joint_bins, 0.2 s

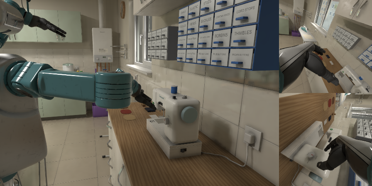R joints 53 89 -52 128 35 -61 3, 467 -466 250, 35 -70 -62, 85 51 -10, 31, tips 15 15 124, 15 78 125, 7 44 74. L joints 131 38 -63 122 -99 90 -35, 381 43 601, 40 -79 -47, -87 -49 8, 96, tips 15 12 123, 21 -106 124, 4 -106 125. Torso joints 371. Camera -305 -847 503, 84 50 -21, 51 -86 0

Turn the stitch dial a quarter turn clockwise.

117 126 119 131 97 133 122 82 128 128 128 128 128 128 128 128 128 128 128 128 128 128 128 128 255 128 128 128 128 128 128 128 128 128 128
